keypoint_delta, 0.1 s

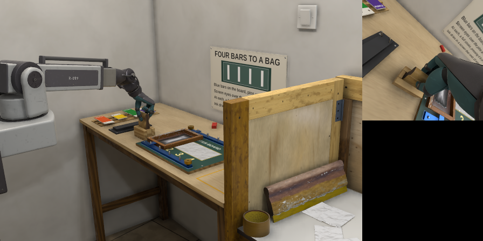R -198 551 1857, -10 99 -7, 83 12 55, 10, tips 15 34 122, 24 59 122, 7 59 123, -8 28 65, -17 31 57. Base. Camera 645, -1 29 96, 100 4 0

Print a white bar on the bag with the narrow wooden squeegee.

R500503500509501506491499494t501504499i500499500m500498499r500500499l501500501 B500500500
